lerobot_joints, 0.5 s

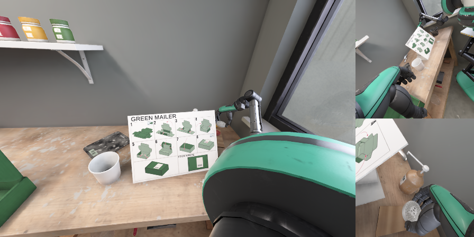R joints 7 50 63 73 54 -99 -53, 291 -712 148, 4 0 -100, 100 5 4, 48, tips 15 13 125, 21 76 126, 4 76 126, -12 69 122, -27 88 110. L joints 84 56 -49 72 119 -104 -55, 478 298 332, -7 -14 -99, -10 99 -14, 76, tips 15 -1 125, 21 -92 126, 4 -92 125, -13 -93 122, -28 -94 108. Torso joints 324. Base. Head -48 28. Camera 85 -68 525, 57 -65 -50, -74 -67 4
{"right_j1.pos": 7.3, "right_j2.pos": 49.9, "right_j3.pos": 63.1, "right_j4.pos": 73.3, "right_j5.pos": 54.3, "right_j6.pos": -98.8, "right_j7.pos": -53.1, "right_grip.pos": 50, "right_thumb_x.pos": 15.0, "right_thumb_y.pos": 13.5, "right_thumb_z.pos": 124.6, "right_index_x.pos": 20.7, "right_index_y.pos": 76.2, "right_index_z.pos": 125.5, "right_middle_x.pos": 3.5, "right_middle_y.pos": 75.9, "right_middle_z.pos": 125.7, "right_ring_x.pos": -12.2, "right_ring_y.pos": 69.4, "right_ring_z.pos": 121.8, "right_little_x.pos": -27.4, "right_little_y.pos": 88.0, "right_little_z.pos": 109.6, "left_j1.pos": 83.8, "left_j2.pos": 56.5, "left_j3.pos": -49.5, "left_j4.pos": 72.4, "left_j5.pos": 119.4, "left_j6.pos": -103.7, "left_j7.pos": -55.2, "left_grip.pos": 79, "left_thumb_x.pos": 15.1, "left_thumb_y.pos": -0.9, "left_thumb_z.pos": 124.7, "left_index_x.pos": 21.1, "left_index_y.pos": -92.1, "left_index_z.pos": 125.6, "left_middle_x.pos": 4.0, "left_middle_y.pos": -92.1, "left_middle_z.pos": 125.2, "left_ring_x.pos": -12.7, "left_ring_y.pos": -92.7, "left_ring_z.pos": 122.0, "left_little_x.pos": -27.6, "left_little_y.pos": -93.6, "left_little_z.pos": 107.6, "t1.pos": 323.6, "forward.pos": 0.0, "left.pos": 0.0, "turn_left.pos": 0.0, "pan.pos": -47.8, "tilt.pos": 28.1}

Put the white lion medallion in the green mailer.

{"right_j1.pos": 12.4, "right_j2.pos": 58.3, "right_j3.pos": 65.7, "right_j4.pos": 76.9, "right_j5.pos": 56.8, "right_j6.pos": -105.5, "right_j7.pos": -43.0, "right_grip.pos": 34, "right_thumb_x.pos": 16.0, "right_thumb_y.pos": 34.4, "right_thumb_z.pos": 121.6, "right_index_x.pos": 20.2, "right_index_y.pos": 63.5, "right_index_z.pos": 123.4, "right_middle_x.pos": 4.0, "right_middle_y.pos": 69.3, "right_middle_z.pos": 124.0, "right_ring_x.pos": -12.2, "right_ring_y.pos": 69.3, "right_ring_z.pos": 121.8, "right_little_x.pos": -27.6, "right_little_y.pos": 89.2, "right_little_z.pos": 109.5, "left_j1.pos": 83.8, "left_j2.pos": 56.5, "left_j3.pos": -49.5, "left_j4.pos": 72.4, "left_j5.pos": 119.4, "left_j6.pos": -103.7, "left_j7.pos": -55.2, "left_grip.pos": 79, "left_thumb_x.pos": 15.1, "left_thumb_y.pos": -1.0, "left_thumb_z.pos": 124.8, "left_index_x.pos": 21.1, "left_index_y.pos": -92.2, "left_index_z.pos": 125.6, "left_middle_x.pos": 4.0, "left_middle_y.pos": -92.2, "left_middle_z.pos": 125.2, "left_ring_x.pos": -12.7, "left_ring_y.pos": -92.9, "left_ring_z.pos": 122.0, "left_little_x.pos": -27.7, "left_little_y.pos": -93.1, "left_little_z.pos": 108.1, "t1.pos": 323.6, "forward.pos": 0.0, "left.pos": 0.0, "turn_left.pos": 0.0, "pan.pos": -47.8, "tilt.pos": 28.1}
